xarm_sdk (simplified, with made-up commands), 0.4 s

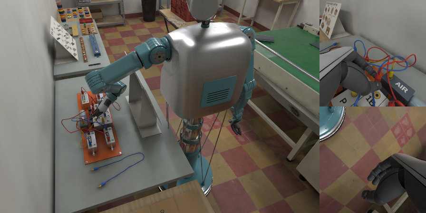R -22 -415 569, -68 -22 -70, 73 -11 -67, 25, tips 15 27 124, 21 67 125, 4 67 126. L 200 569 904, 27 64 -72, 92 -39 0, 2, tips 13 -34 124, 17 -57 126, 6 -45 63. Base. Camera -797 554 1795, 69 -28 -67, -36 -93 2
right.set_servo_cartesian([-21.7, -415.2, 569.2, -136.1, 13.7, 94.2])
right.set_gripper_position(221)
right.move_thumb(15.1, 26.8, 124.1)
right.move_index(21.1, 66.5, 125.2)
right.move_middle(4.2, 67.2, 125.6)
left.set_servo_cartesian([199.8, 569.1, 904.1, 179.7, -44.0, 67.1])
left.set_gripper_position(22)
left.move_thumb(13.1, -33.6, 124.2)
left.move_index(16.9, -57.0, 126.3)
left.move_middle(6.3, -45.0, 63.4)
base.move(0.0, 0.0, 0.0)

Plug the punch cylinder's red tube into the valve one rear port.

right.set_gripper_position(224)
right.move_thumb(15.2, 26.7, 124.2)
right.move_index(21.0, 66.7, 125.3)
right.move_middle(4.2, 67.4, 125.0)
left.set_servo_cartesian([199.8, 569.0, 904.2, 179.7, -44.0, 67.1])
left.set_gripper_position(0)
left.move_thumb(15.5, -42.8, 121.6)
left.move_index(17.9, -48.2, 123.3)
left.move_middle(6.3, -45.0, 63.5)
base.move(0.1, 0.0, 0.0)
